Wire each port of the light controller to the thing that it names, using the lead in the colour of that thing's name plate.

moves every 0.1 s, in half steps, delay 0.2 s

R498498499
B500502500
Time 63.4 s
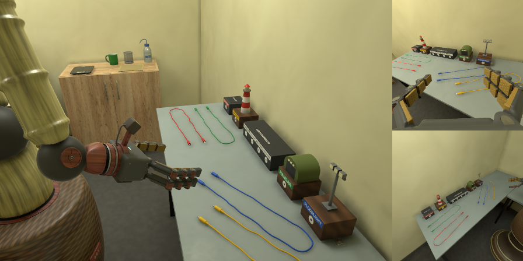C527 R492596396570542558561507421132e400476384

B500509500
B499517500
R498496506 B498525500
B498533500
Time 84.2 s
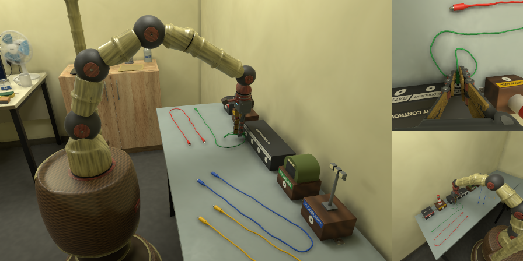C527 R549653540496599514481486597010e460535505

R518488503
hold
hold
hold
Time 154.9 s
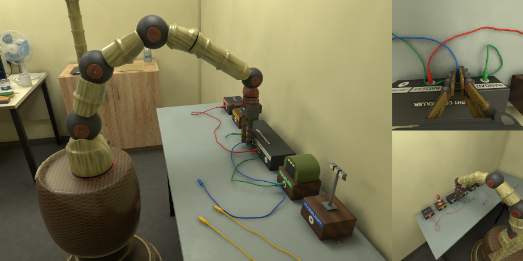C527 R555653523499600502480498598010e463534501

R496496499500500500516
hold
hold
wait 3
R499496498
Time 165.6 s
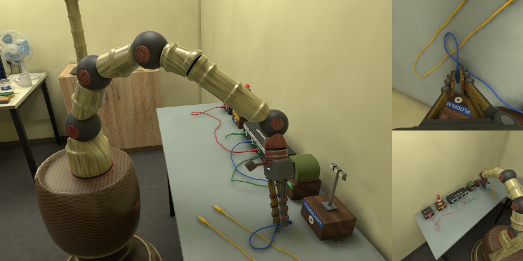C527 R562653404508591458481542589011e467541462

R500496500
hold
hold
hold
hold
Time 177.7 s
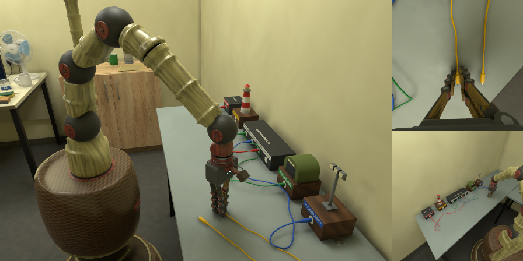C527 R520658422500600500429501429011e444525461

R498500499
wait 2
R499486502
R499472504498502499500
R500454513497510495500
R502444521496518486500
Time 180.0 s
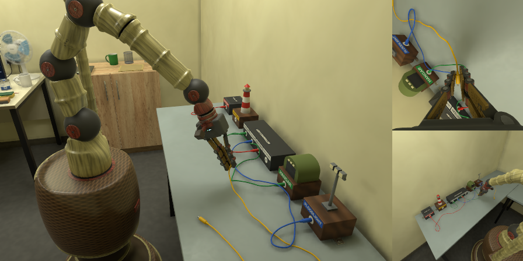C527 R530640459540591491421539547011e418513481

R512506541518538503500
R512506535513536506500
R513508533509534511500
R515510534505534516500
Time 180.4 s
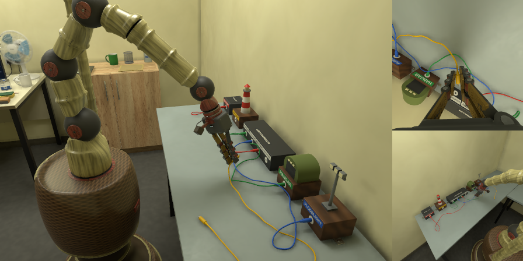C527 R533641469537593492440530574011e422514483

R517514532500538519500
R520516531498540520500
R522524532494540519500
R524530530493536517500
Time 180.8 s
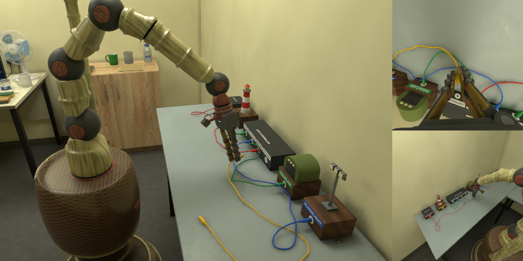C527 R537645476521597486460522589011e433517485

R530528526495526511500
R530520518496514505500
R524512510499506502500
R517502505
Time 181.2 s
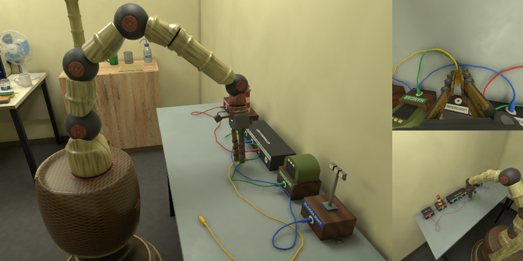C527 R542651483506597478478523595011e449524490

R512498502
R506496500
hold
R500496500
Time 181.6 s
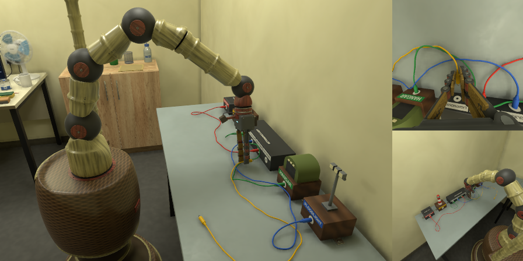C527 R547653484504597477480523595011e454528491

hold
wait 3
R497496497
R497496495
hold
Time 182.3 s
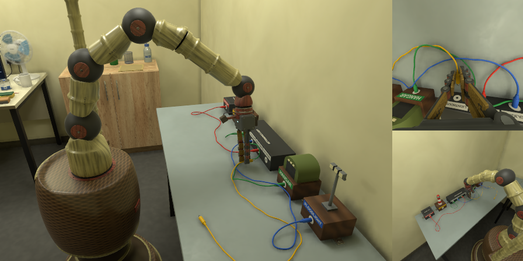C527 R548653484505597477480523595011e455528491

hold
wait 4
R508496500
R521496500
R533498502
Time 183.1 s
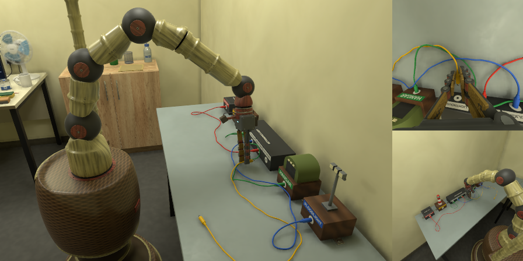C527 R547653484505597477480523595011e455528491

R539500503
R534498504
R524494503
R516494503
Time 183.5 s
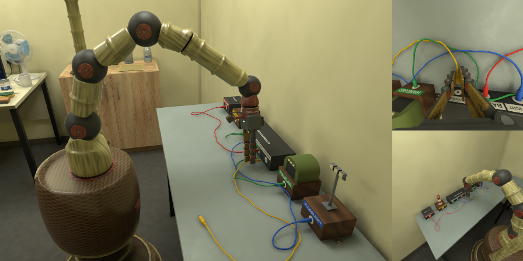C527 R554653485504597478480523595011e460531492

R512496502
R510498501
R512496502
R514492502
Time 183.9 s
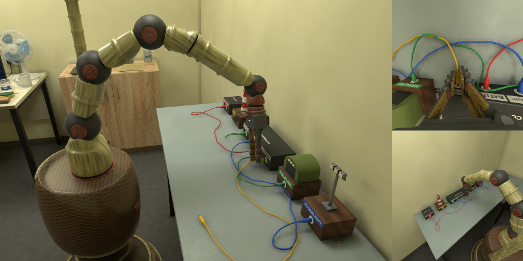C527 R559653486504597477480523595011e463533492

R516490503499498496500
R518488503500498492500
R522488505
hold
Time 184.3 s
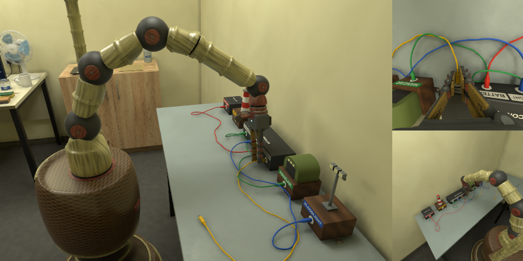C527 R560653486503597477480523595011e465535493

hold
hold
R508492500501500496500
R502496501501500498500
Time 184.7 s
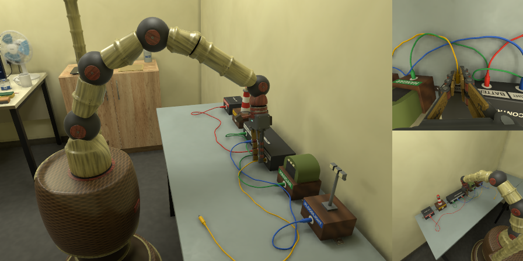C527 R561653486504597477480524595011e466535493

R498496499
R494498498500500500500
hold
R494498498
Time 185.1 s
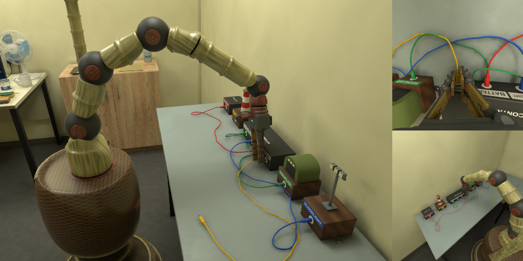C527 R561653486504597477480524595011e465535493

hold
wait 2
R494498498502500501516
hold
hold
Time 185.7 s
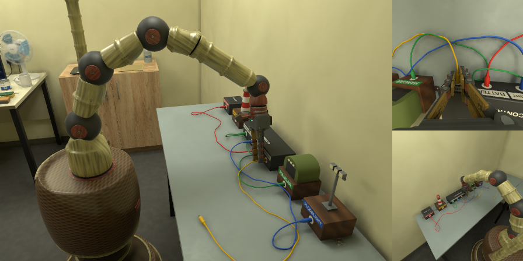C527 R561653486504597477480524595010e465534493

R494498498499500502500
hold
hold
hold
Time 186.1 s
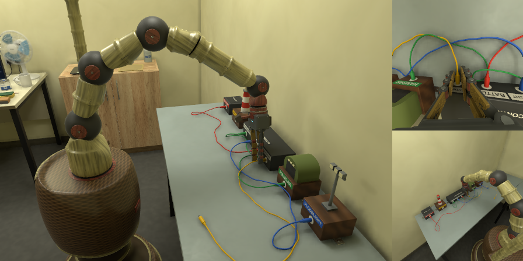C527 R561653486504597477480523595021e465534493

hold
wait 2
R494486498
R486474498501500498500
R476462489504496495500
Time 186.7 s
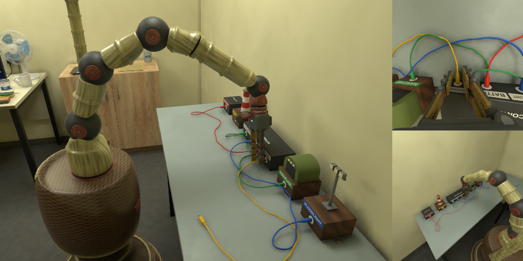C527 R561653486504597477480523595027e465534493

R470460476505492491518
R466464467507486483500
R465476464510482480500
R466482462510478476500
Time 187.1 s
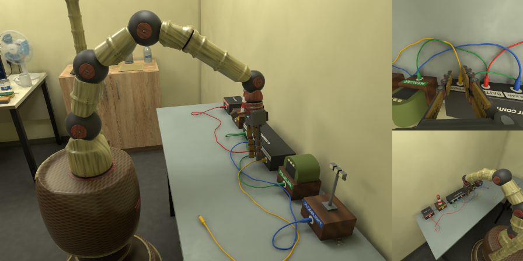C527 R557647484508597479478522595027e457528491

R468486461508474475500
R470488462505472476500
R471490460500472479500
R469492457494472486500
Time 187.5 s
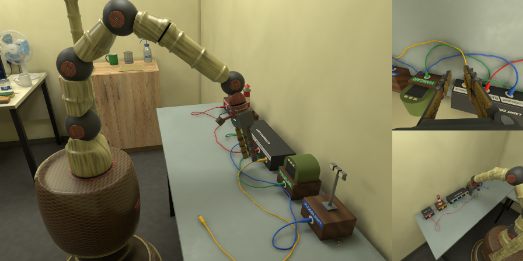C527 R550643476528595489466521592038e440520485

R467492452488470492500
R465492445482464499500
R461492438476460503500
R458492433473460506500
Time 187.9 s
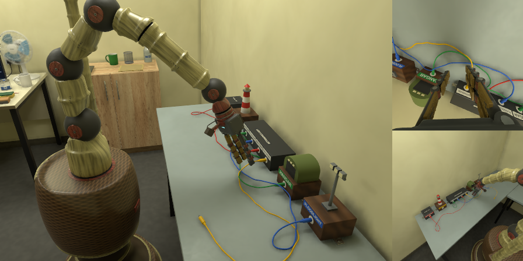C527 R544642466541591494450529582045e429516481

R456494432472458508500
R458494431474458509500
R458496433474460509500
R460498433474460509500
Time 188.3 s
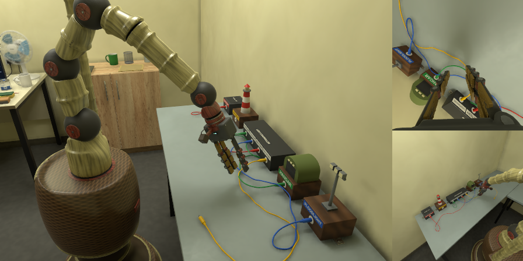C527 R535640452541591490427539556045e423515479

R460498433474458509500
R458498433474458511500
R457500435474460511500
R461500436475460513500
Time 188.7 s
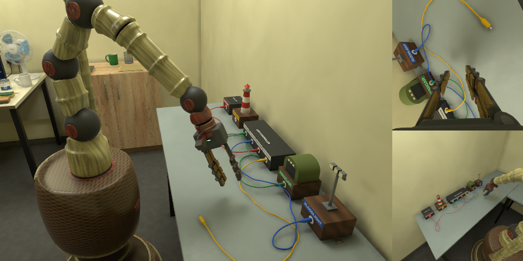C527 R527640440540591487413542527045e419514477

R464500439478462516500
R468500442487464523500
R469502444495466530500
R475504446502468534500
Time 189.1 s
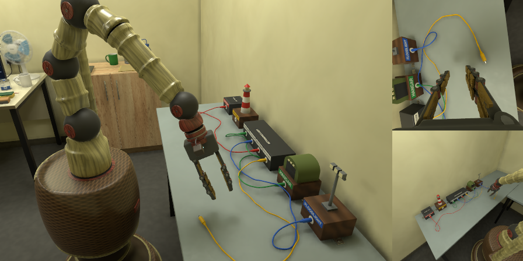C527 R518641424536592483407534487045e418514474

R475506451507472538500
R476510455512478535500
R474516461512482529500
R477524472509488519500
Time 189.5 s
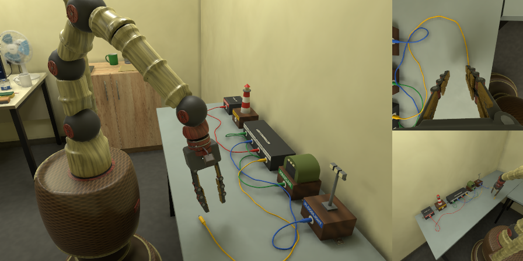C527 R512642412516598491407512464045e426516466

R481530486505492512500
R488526498503496505500
R492518506
R496508507
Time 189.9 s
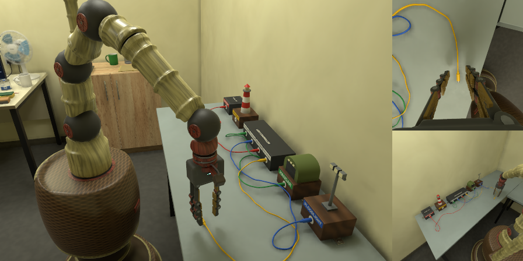C527 R508648406501600500411501455045e435520457

R497504503
hold
hold
R499496504
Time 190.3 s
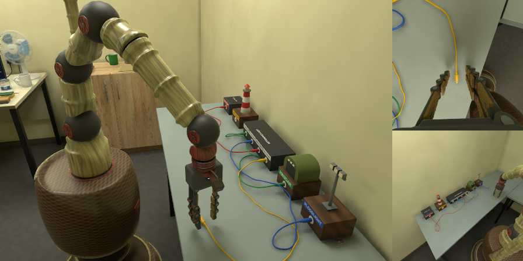C527 R507651406500600500411501454045e435521457

R499496504
hold
hold
hold
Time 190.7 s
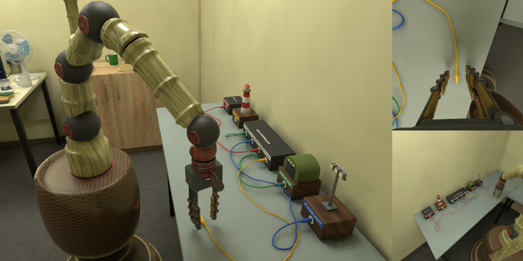C527 R507651406500600500411500455045e435521457

R499498504
hold
R499496504
hold
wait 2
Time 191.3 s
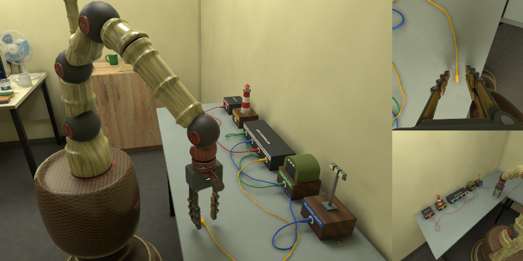C527 R507651407500600500411500455045e436521457

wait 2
R498504508500500500482
R496512513
R496520513
R496524511
R498520508
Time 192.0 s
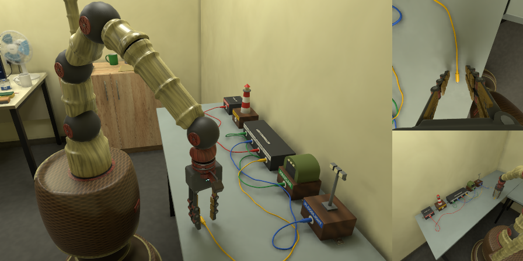C527 R507654408500600500411500455042e436521457

R497510503
R498502501
hold
hold
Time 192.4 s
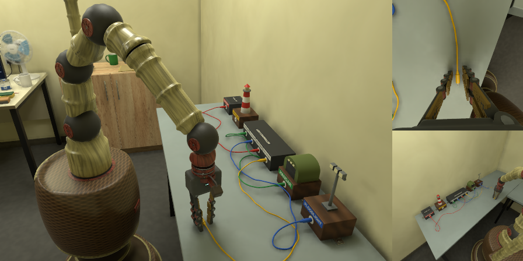C527 R506658409500600500411500455027e437523457

hold
hold
R498500501500500500474
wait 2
R499498502
R499498502
hold
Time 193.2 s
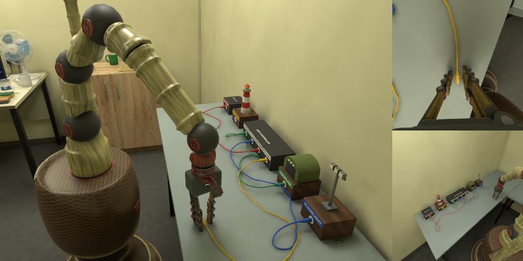C527 R506658409500600500411500455025e437523456

hold
hold
R499498502
hold
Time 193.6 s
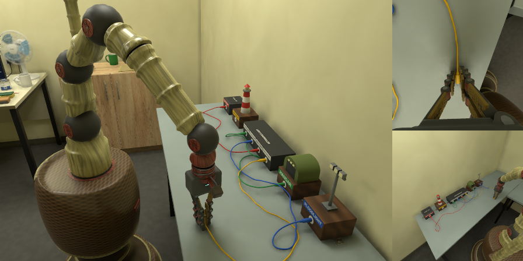C527 R506658409500600500411500455011e437523456

R499500502
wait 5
R499486504
R499474510
R500456527497502497500
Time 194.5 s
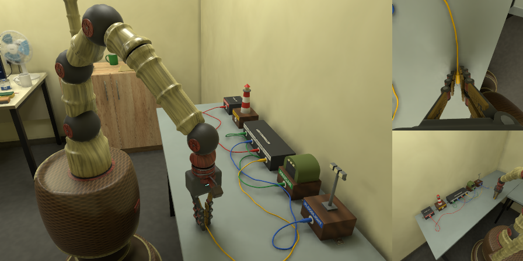C527 R506658409500600500411500455011e438523456

R500448546496504493500
R501448565492508485500
R500460575490514478500
R499472577492518472500
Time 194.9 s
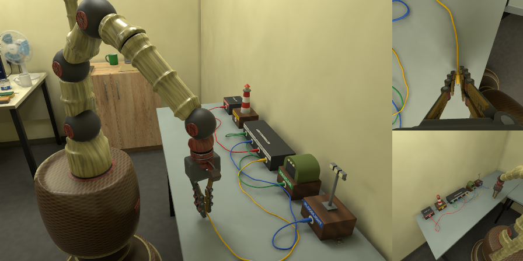C527 R507649416504600497410503457011e432519462

R499478577495520467500
R503482580500522466500
R503484587504526468500
R504486595512530474500
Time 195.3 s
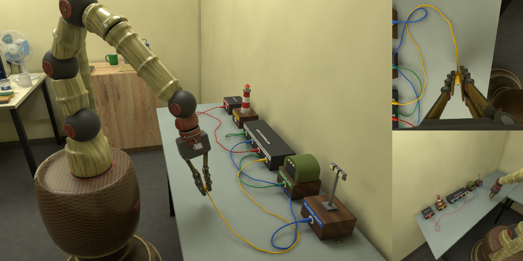C527 R507643433525596488407520469011e416513475

R504486602520532483500
R506488604524532491500
R508490605527532494500
R508492605529532494500
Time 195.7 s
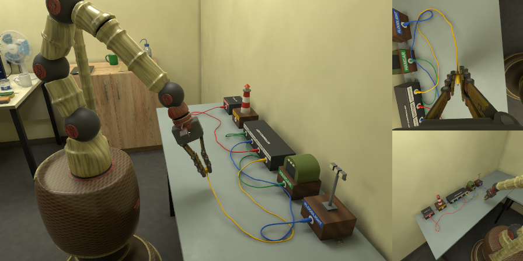C527 R508641454538592488407537494010e404511483

R506492604528530496500
R506492604528530498500
R508494605528532498500
R508496605529532501500
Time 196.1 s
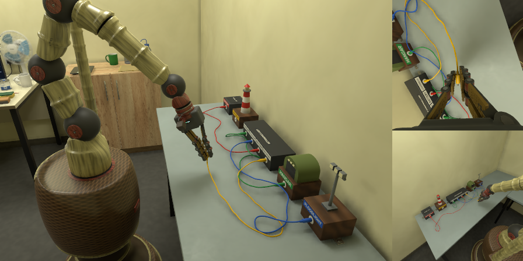C527 R510640475539592495410539520011e400511485

R506498604529532502500
R508498605529532502500
R507498607529532502500
R505500608528532504500
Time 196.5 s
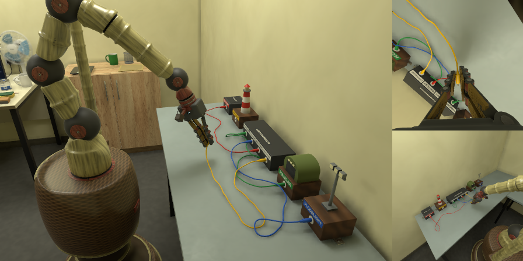C527 R511639497539592503419533549011e402511487

R507500607528530504500
R508502605527530506500
R507504600525530508500
R507506588522526509500
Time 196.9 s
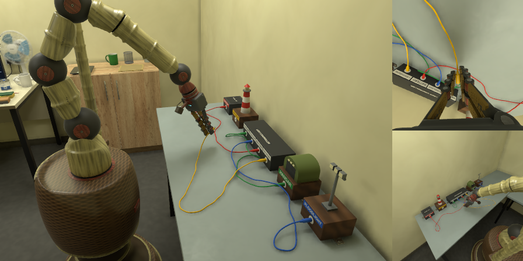C527 R513640524538592511436518575011e407511489

R506504575522522511500
R507504567523520515500
R508506563523518522500
R512508564524518530500
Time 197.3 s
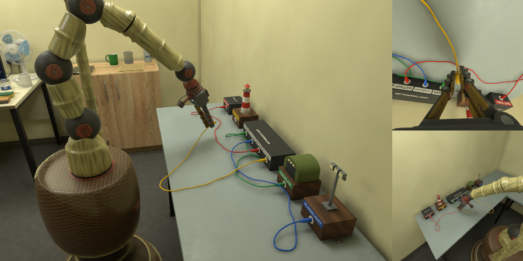C527 R515642542534592518451501587011e414512494

R516510565524516539500
R517514568524512543500
R518518570523510542500
R522524572518508537500
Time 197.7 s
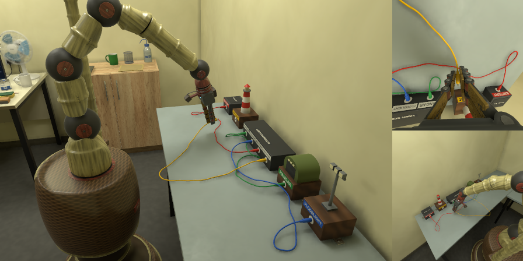C527 R518644557515594530466477591011e427516500

R525528568514506529500
R528526552509504517500
R528518532506502508500
R523508515
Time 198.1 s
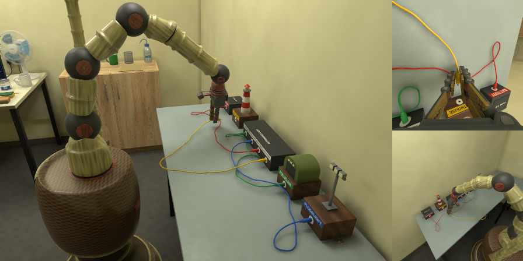C527 R523651572493592539480460589011e446525508

R519504506
R514498502
R506498500
R502496499
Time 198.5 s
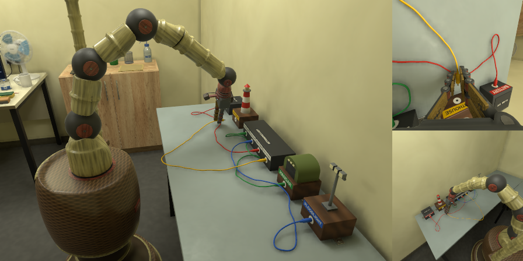C527 R527653576491591541481458589011e453530511

hold
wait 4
R497496497
hold
hold
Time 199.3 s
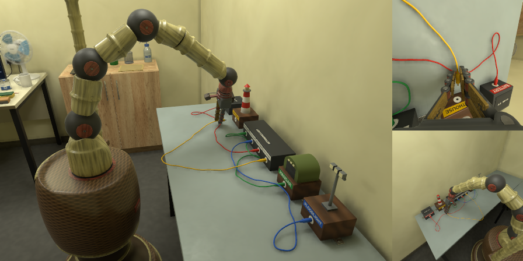C527 R529653576491591541481458589011e454530512

R499496498
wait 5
R509496499
R521496500
R535496502501498498500
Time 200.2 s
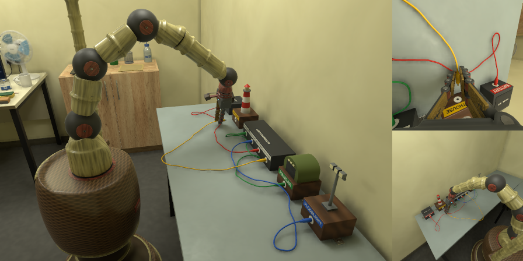C527 R529653575491591541481458589011e454530511

R541496504
R537494503
R524496503
R516494503
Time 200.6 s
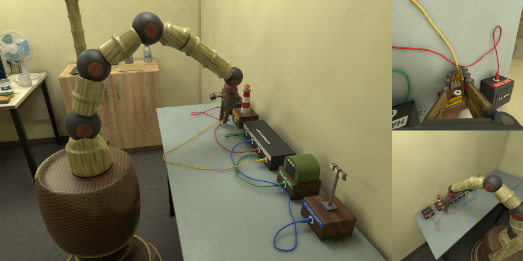C527 R536653576491591541480458589011e458533512

R512494502
R513496500501500498500
R513496500
R514492502501502496500
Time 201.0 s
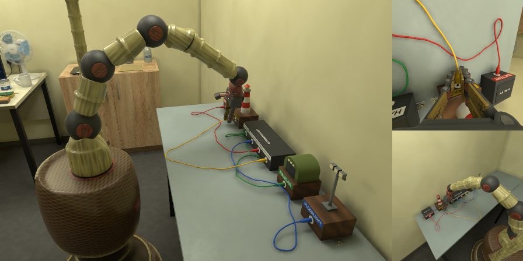C527 R541653577492591541480458589011e461535513

R516490503
R516488501502502494500
R518488501
R515488500502502494500
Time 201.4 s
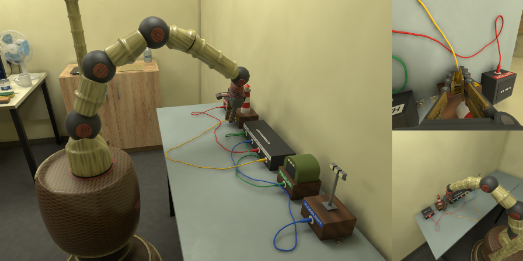C527 R542653577492591541480458589011e463537514

hold
hold
R508492500501502496500
R502494499501500498500
R497496497
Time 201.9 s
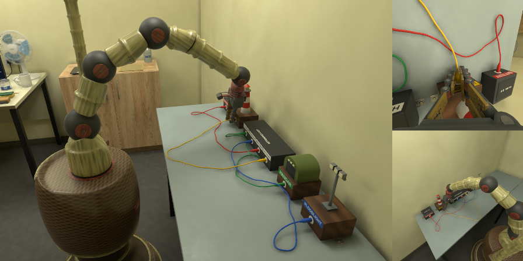C527 R543653578492591541480458589011e463537514

R495496496500500500500
R495496496
hold
hold
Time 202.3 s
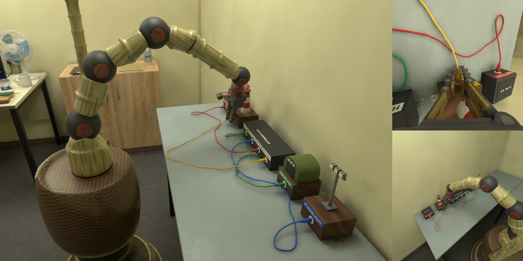C527 R543653578492591541480458588011e463537514

hold
hold
R495498496500500500516
hold
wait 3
